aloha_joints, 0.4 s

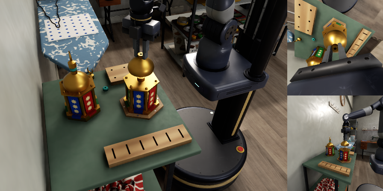R joints -16 17 87 0 76 -24, 445 112 238, 1 1 -100, -64 77 0, 21. Torso joints 480. Base. Camera 671 752 683, -25 -68 -68, -94 34 0
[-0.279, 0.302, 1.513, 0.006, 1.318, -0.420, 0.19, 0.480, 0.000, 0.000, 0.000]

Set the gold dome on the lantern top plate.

[-0.279, 0.303, 1.520, 0.006, 1.311, -0.420, 0.00, 0.480, 0.000, 0.000, 0.000]
